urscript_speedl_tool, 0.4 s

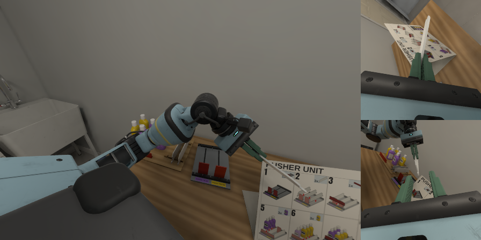R 345 255 35, -41 -1 91, 66 -70 29, 36. L 226 281 267, 76 59 -26, -65 69 -33, 3. Base. Head 41 31. Camera 1432, 0 52 85, 100 0 0

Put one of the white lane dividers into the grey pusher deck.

speedl(in_tool([0.000, 0.000, 0.000, 0.00, 0.00, 0.00]), a=5) # right
rq_move(172) # right
speedl(in_tool([-0.003, -0.137, -0.095, 0.12, -0.41, -0.52]), a=5) # left
rq_move(255) # left
set_base([0.000, 0.000, 0.000])
set_head([0.00, 0.00])
